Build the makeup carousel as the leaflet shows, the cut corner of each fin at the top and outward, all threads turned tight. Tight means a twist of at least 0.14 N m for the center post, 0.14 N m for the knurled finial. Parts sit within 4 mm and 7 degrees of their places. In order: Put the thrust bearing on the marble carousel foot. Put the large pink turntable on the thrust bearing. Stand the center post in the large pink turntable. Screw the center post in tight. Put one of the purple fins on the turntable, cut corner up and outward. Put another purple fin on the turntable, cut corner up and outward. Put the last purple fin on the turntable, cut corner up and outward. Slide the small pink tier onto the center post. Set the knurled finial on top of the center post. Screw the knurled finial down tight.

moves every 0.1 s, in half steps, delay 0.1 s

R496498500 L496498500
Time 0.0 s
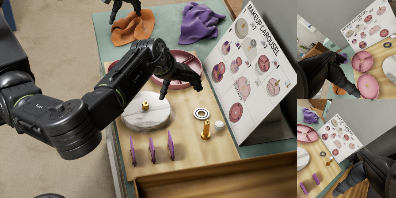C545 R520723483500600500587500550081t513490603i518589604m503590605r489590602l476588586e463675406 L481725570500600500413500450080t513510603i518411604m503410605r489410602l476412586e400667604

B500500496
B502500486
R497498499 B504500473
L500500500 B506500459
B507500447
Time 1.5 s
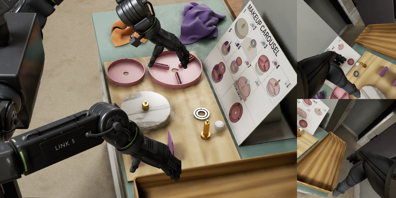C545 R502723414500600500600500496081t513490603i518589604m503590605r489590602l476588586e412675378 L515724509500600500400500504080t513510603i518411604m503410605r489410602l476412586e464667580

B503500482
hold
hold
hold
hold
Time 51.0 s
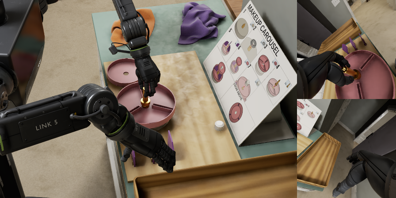C545 R500705411500600500600500493081t513490603i518589604m503590605r489590602l476588586e409657378 L496770533498600502436497577024t512479604i520442605m505442605r492466555l482467550e455697613

L503494498498370494500
L503494498498374494500e550544456
L503494498498388494500e563526443
L498496494498406497500e585466425
Re504498502 L496500493500416500500e608392386
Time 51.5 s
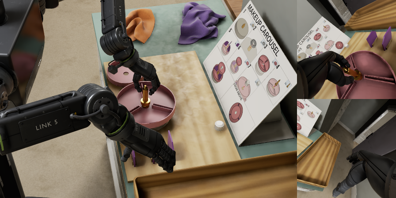C545 R500706411500600500600500493081t513490603i518589604m503590605r489590602l476588586e409657378 L497769532499600499400499500024t512479604i520442605m505442605r492466555l482467550e465703605

L497498499503404501500e617334333
L503496508506382498500e599334302
L505492511509366499500e566370306
L503492508506366498500t500498500i500501500m500502500e536410333
L499492503504402500500t500495500i500504500m500505500e515442382
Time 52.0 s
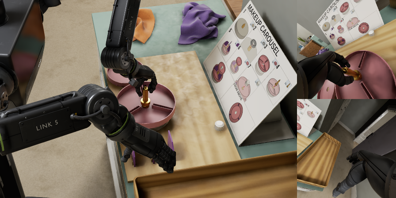C545 R500706410499600500600501493081t513490603i518589604m503590605r489590602l476588586e409657378 L497769532499600499434499425024t512479604i520442605m505442605r492466555l482467550e483674570

L497496502503446498500e504466429
Lt500496500i500504500m500505500e500478462
L498498504t500496500i500504500m500505500e498484475
Lt500501500i500504500m500505500e499488487
Li500504500m500505500
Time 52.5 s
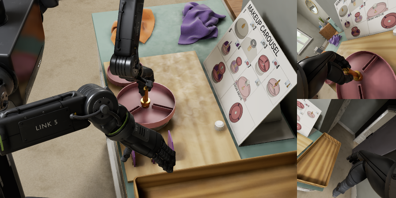C545 R500705411500600500600500493081t513490603i518589604m503590605r489590602l476588586e409657378 L497769532500600500453500412014t512475605i520448605m505450605r492466555l482467550e483669559

Lm500501500
L498500501500506500500t501490498i499503499m500503498r500500499
L498500501498542501500t502482495i498506498m499507496r500500498l501500498
L498500501498586501500t502476492i498509496m499510495r500500497e489488535
L498498501500620500500t502478492e484500579
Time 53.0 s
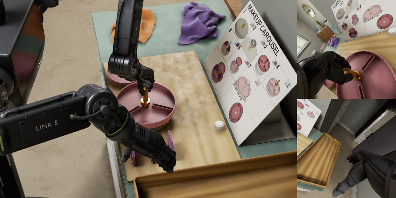C545 R500706411500600500600500493081t513490603i518589604m503590605r489590602l476588586e409657378 L497769532500600500435500424010t513474605i520450605m505451605r492466554l482467549e483667561

L497498502500634500500i498510496r500500498l501500498e474526630
L498498501499638498500r500500498e456548666
L498498501497638499500t501480492m500510495r500500498l500500498e433556678
L497498502497638499500r500500498l500500498e414556666
L497498502499636498500e412546637
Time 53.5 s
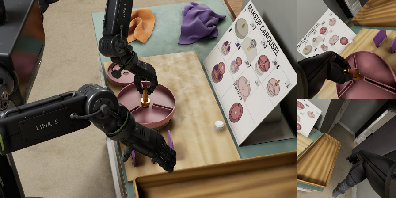C545 R500705411500600500600500493081t513490603i518589604m503590605r489590602l476588586e409657378 L497769532498600501401498516010t514473604i519449605m505451605r492467551l482467546e472675593

L497498502499622498500t499480492r500500498l500500498e426534597
L497498502497606499500e449520558
L497498502497592499500e470510531
L497498502496580500500i499512496r500499499l500499499e487504513
L497498502496570500500e498500501
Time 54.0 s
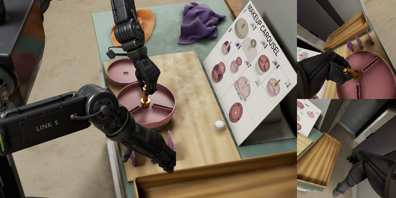C545 R500706411500600500600501493081t513490603i518589604m503590605r489590602l476588586e409657378 L497769532499600502443498582010t513472604i520448605m505450605r492466549l482467544e462680606

L498498501497562499500e505506497
L498498501499560498500t499482493m500512495r499499499l500499499
L497498499500564500500e495562518
L497498502499588503500
L498498504498612504500
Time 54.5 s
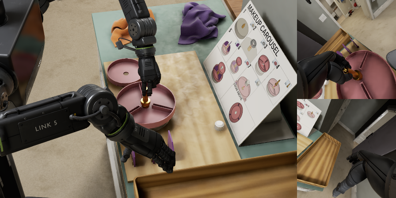C545 R500705411500600500600500493081t513490603i518589604m503590605r489590602l476588586e409657378 L498769532501600502491498600010t512472604i521449605m505450606r491465547l482465543e462688608

L495498503498630504500r500499499
L497498502498638504500
L495498503498638504500e573514418
L495498503498638504500e574494403
L495498503499638503500e572468390
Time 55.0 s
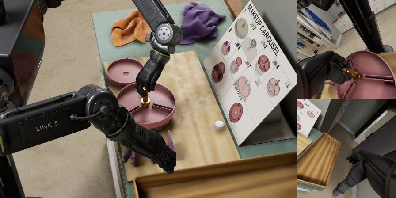C545 R500706411500600500600500493081t513490603i518589604m503590605r489590602l476588586e409657378 L497769532500600500586500552009t509472604i520450605m505449606r491464547l482465543e474695595

L497498502500628500500e562454389
L498496504500586500500t504481493i498509496
L498496504502542499500
hold
hold
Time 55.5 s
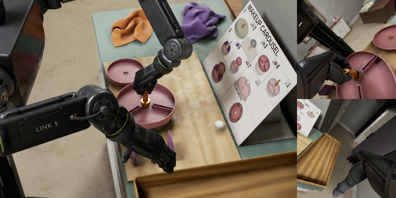C545 R500706411500600500600500493081t513490603i518589604m503590605r489590602l476588586e409657378 L497769532500600500600500505010t510473604i520451605m506450606r491464547l482465543e482689581

L498498504500500500500t505480493m499512494
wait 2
Lt504486495i498506498m499509496
Lt501496499i500502499m500503499
Lt500501500i500499500m500499500
Lt500501500i500499500m501498500
Lt500501500i500498500m500498500
L498500501500490500500t500502500i500497500m500498500
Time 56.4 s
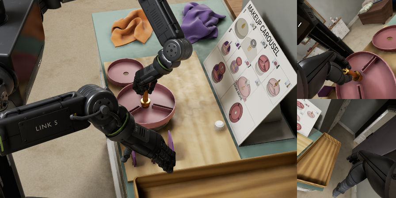C545 R500706411500600500600500493081t513490603i518589604m503590605r489590602l476588586e409657378 L497769532500600500600500505014t509475604i520449605m505448606r491464547l482465543e482689581

L498500501500452500500t501505500i500494500m500493500r500500501l500500501e487500527
L497500502500408500500t502505500m500493499r500501503l500501503e472498556
L497498502500376500500t502503500m500496499r500502506l500502505e452514588
L498498504500364500500t502500500l500501503e433526607
L498498504499362498500r500500503
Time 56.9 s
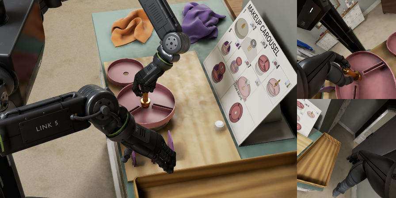C545 R500706411500600500600500493081t513490603i518589604m503590605r489590602l476588586e409657378 L497769532500600501583499555025t511480604i520443605m505442605r492466551l482467546e475690593

L498498504499362498500r500499503l501500501
L498498501497366499500r500500502e426504578
L497498499497370499500e432506565
L497496499497378499500r500500501l500500501e445506547
L496496498496390498500r500500501l500500501e452516540
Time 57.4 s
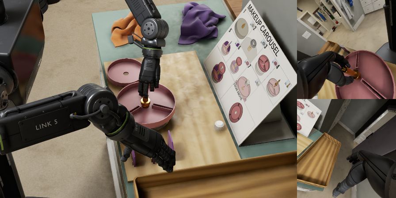C545 R500705411500600500600500493081t513490603i518589604m503590605r489590602l476588586e409657378 L497770533499600503498497600024t512479604i520443605m505442605r492466554l482467548e460692610

L495496496496398498500l500500501
L495496496496394498500l500500501
L499496498498386497500l500500501
L502496499500376496500
L503494498500370496500e540546465
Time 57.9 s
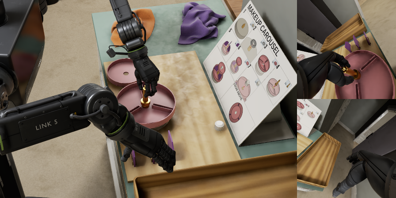C545 R500705411500600500600500493081t513490603i518589604m503590605r489590602l476588586e409657378 L497770533498600501419497559024t512479604i520443605m505442605r492466555l482467549e455700613

L503494498498378494500
L500496496500396496500e566516444
L496500493499414498500e589450417
L494500494500418500500e610376378
L499498503503400501500e613330328
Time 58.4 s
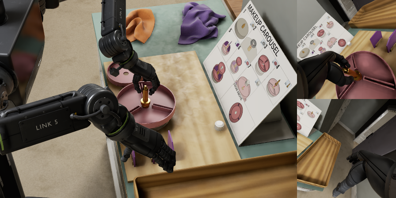C545 R500706411500600500600500493081t513490603i518589604m503590605r489590602l476588586e409657378 L497770531499600498400499492024t512479604i520443605m505442605r492466555l482467549e471697599

L502496511507380500500e591340304
L503494512510364501500e559380310
L500492507507370500500t500497500i500502500m500503500e531418340
L498494504504410500500t500495500i500503500m500505500e512448393
Li500503500e503468434
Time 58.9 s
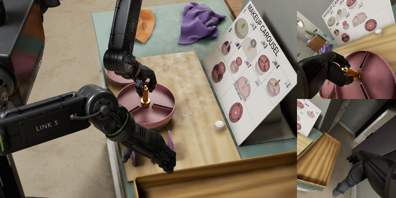C545 R500706410500600500600500493081t513490603i518589604m503590605r489590602l476588586e409657378 L497769532500600499443499418022t512478604i520444605m505443605r492466555l482467549e484672564

L498498504503486501500t500496500i500504500m500505500
Lt500496500m500505500e498484475
Lt501500500i500504500m500505500
Li500504500m500505500
Lm500501500
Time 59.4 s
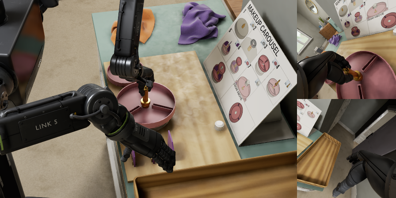C545 R500706411500600500600500493081t513490603i518589604m503590605r489590602l476588586e409657378 L497769532500600500453500412013t512475605i521448605m505450605r492466555l482467549e483669559

L499500503500510500500t500492498i499501500m500502499
L498500501500552500500t501483495i498504498m500505497r500500498l501500499
L498498501500594500500t502477492i498508497m500509496l501500498e489490542
L497498502498624501500t502477492m500509496r500500497e483506592
L498498504498636501500i499509497m499510495l500500498e470532643
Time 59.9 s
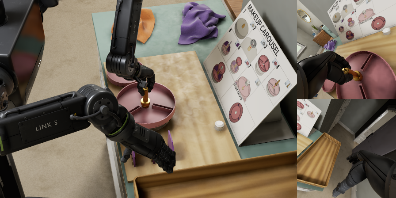C545 R500706410500600500600500493081t513490603i518589604m503590605r489590602l476588586e409657378 L497769532500600501426500433010t513473604i520449605m505451605r492466554l482467548e482668565

L499498503497638499500t502479492r500500498l500500498e450550672
L498498501499638498500r500500498e429558678
L498498501499638498500e413556662
L497498502499634498500t501479492r500500498l500499498e414542629
L497498502497620499500e430532587
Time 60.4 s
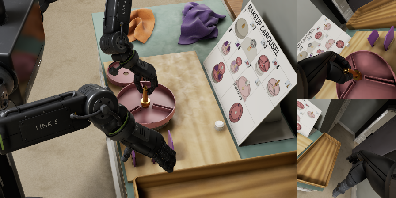C545 R500705411500600500600500493081t513490603i518589604m503590605r489590602l476588586e409657378 L497769532499600502408498539009t514472604i520449605m504451605r492466551l482467546e468678599

L497498502497602499500e452518554
L497498502496590500500t500481493i498511496r500499498l500499498e474508526
L496498500496578500500e491502508
L497498499496568500500e502498499
Re503506498 L498498501497560499500e506510498
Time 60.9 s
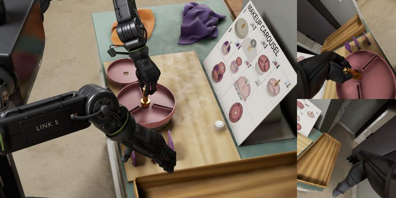C545 R500706411500600500600500493081t513490603i518589604m503590605r489590602l476588586e409657378 L497769532499600501454499589009t513471604i521448605m504450605r492465548l482465543e462680606

L497498499499558498500t499483493m501511495r500499499
L497498499500566500500e493570519
L497498499499590503500
L497498502498614504500
L494498502497632502500
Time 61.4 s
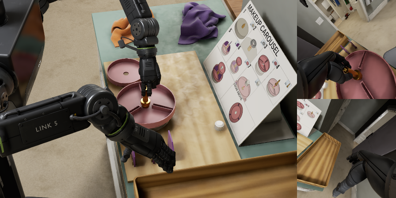C545 R500706411500600500600500493081t513490603i518589604m503590605r489590602l476588586e409658378 L498769532500600502502498600009t513471604i521448605m505450605r492464547l482465543e463692607

L494498502497638502500e564532433
L494498502498638504500e574510415
L494498502499638503500e574488401
L496498500499638503500e573468387
L497496502500624500500t504481493m500512494r499499499e560452390
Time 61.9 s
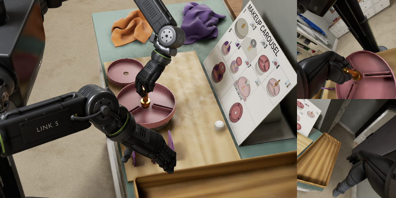C545 R500706411500600500600500493081t513490603i518589604m503590605r489590602l476588586e409658378 L497769532500600500591500540009t510472604i521450605m505450605r492464547l482465543e477693590

L498496504500582500500
hold
L497496507502510499500
L497496507502502499500
hold
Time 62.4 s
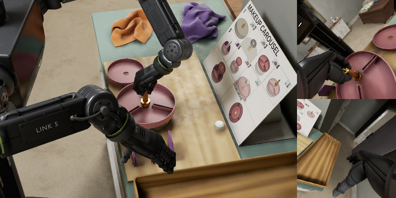C545 R500706411500600500600500493081t513490603i518589604m503590605r489590602l476588586e409658378 L497769532500600500600500505010t510473604i521451605m505450605r491464547l482465543e482689581

Lt503487496i498505498m500507497
L498496504t501497499i500501499m500502499
Lt500501500i500499500m500499500
Lt500501500i500499500m500498500
Lt500501500i500498500m500498500
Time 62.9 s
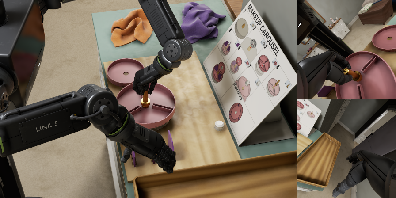C545 R500706411500600500600500493081t513490603i518589604m503590605r489590602l476588586e409658378 L497769532500600500600500505014t510475605i521450605m505449606r491464547l482465543e482689580

Lt501502500i500497500m500498500
L498500501500484500500t501505499i500494500m500494499r500500501l500500501
L498500501500442500500t502504500m500494500r501503503l501502502e484502534
L498500501500400500500t502502500m500496500r500501504l500502504
L498500501499374498500r500502504l500501503e448518593
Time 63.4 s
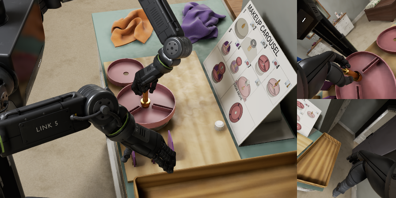C545 R500706411500600500600500493081t513490603i518589604m503590605r489590602l476588586e409658378 L497769532500600501595500532024t511480604i520444605m505442605r492466549l482467545e480689585

L498500504499364498500r500500505l500500502e434528604
L498498504499362498500i499499501l500499503
L498498504498362501500r500500503
R497500499 L498498501497366499500l500500501e429502574
L497498499497370499500r500500501l500500501e434508561
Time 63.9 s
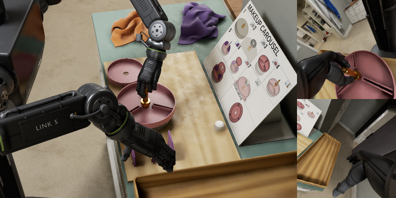C545 R500705411500600500600500493081t513490603i518589604m503590605r489590602l476588586e409658378 L497770533500600502513498599024t512479604i520442606m505442605r492466555l481466548e465691605

L497496499497382499500e446508546
L496496498496392498500e455522538
L495496496496398498500l501501501
L495496496498392497500
L498496497498384497500
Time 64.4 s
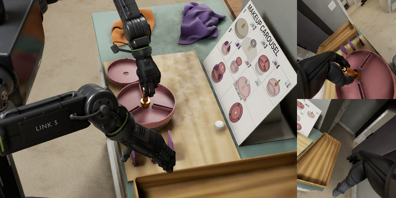C545 R500706411500600500600500493081t513490603i518589604m503590605r489590602l476588586e409658378 L497770533498600502443497582024t512479604i519442606m505442605r492466555l482467550e455696613

L502494499498374497500e515550483
L503494498498368494500
L502494499498382494500e554538451
L500496496500402496500e567512441
L496500493499418498500e592434418
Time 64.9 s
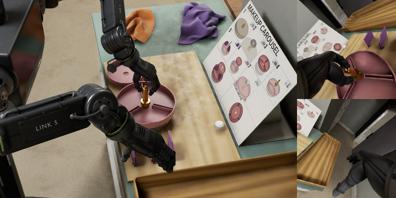C545 R500706411500600500600500493081t513490603i518589604m503590605r489590602l476588586e409658378 L497769532499600500400499507024t512479604i519442606m505442605r492466555l482467550e462705607

L494500494500418500500e612364371
L499498503503398501500e612326319
L504496510507378500500e588346306
L505494511509364499500e555386315
L500492507507374500500t500496500i500505500m500505500e528422347
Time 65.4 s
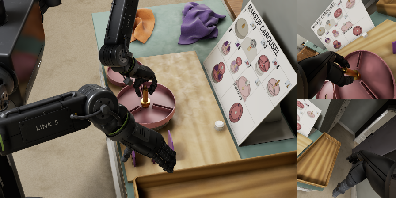C545 R500706411499600500600501493081t513490603i518589604m503590605r489590602l476588586e409658378 L497770532499600498424498435024t512479604i519442606m505442606r492466555l482467550e482677574

L498494504504414500500t500495500i500506500m500506500e511450398
Li500506500m500506500e502470440
Lt500496500i500506500m500506500e499482465
Lt500496500i500506500m500506500
Lt500501500i500502500m500506500
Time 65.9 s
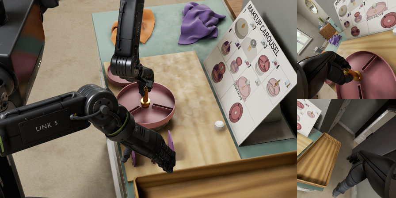C545 R500706411500600500600500493081t513490603i518589604m503590605r489590602l476588586e409658378 L497769532500600500453500411013t512475605i520450606m505450606r492466555l482467550e483669560

Lt500496499i500503499m500502499
Lt501488496i499507497m499505497r500500499l500500499
L498500501500514500500t502480493i498510496m499508495r500500497l500500498e498494497
L498500501500556500500t502484495i498509497m499507496l501500498
L497498502500598500500t502484495l501500498e489490545
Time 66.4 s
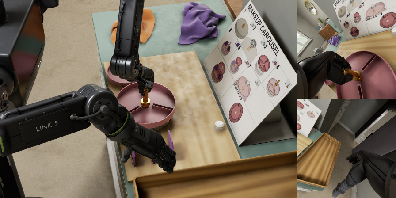C545 R500706411500600500600500493081t513490603i518589604m503590605r489590602l476588586e409658378 L497769532500600500438500422010t513474604i520450606m505452605r492466553l482467548e483668560

L497498502498626501500i499509497r500500498l501500498e481508597
L497498502497636499500t502482494i499511496m500508497r500500498e468534644
L497498502497638499500t501480493i498513495m500509496r500500498l500500498e449552673
L497498502499638498500t501479492r500500498l500500498e428558677
L497498502499638498500m500510495r500500498e412554660
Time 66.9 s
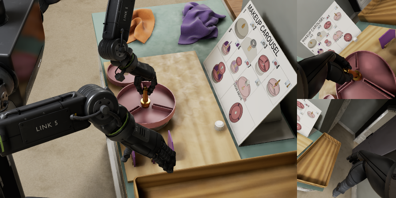C545 R500706411500600500600500493081t513490603i518589604m503590605r489590602l476588586e409658378 L497769532498600501400498501009t513473604i521451606m504451605r492466550l482467545e475674588

L497498502499634498500r500500498l500499498e414542626
L497498502497618499500t500480492r500499498e432528586
L498498504497602499500e456516550
L498498504496588500500e476508525
L498498504497576499500e491502508
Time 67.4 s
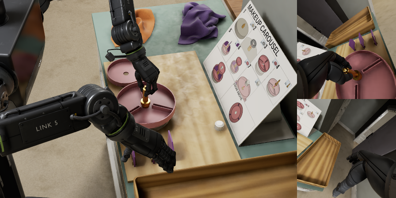C545 R500706411500600500600500493081t513490603i518589604m503590605r489590602l476588586e409658378 L497770532499600502437498577009t513472604i521450606m504451606r492465548l482466544e462680606

L498498504497566499500t501482493r499499499l500499499e500498500
L499498503497560499500e503510501
L498498501497558499500
L498498501497568499500e493570519
L498498504498594501500
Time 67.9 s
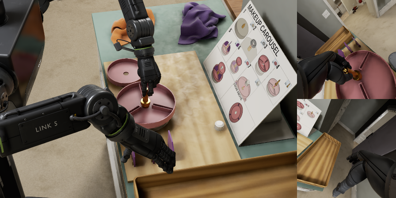C545 R500706411500600500600500493081t513490603i518589604m503590605r489590602l476588586e409658378 L497770532500600501480499598009t513472604i521450606m504451605r491465547l482465543e462685607

L498498504498618501500
L497498502497632502500t500482493i496514494r500499500
L497498502497636502500e564530433
L497498502499638503500e573510413
L497498502500638500500e575488398
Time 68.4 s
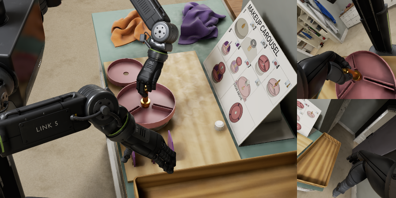C545 R500706411500600500600500493081t513490603i518589604m503590605r489590602l476588586e409658378 L497770532500600500568500573009t512472604i519450606m504450606r491464547l482465543e471695598

L498498501500638500500e571466388
L498496501500620500500e558456394
L499496503501578502500
hold
L498496504
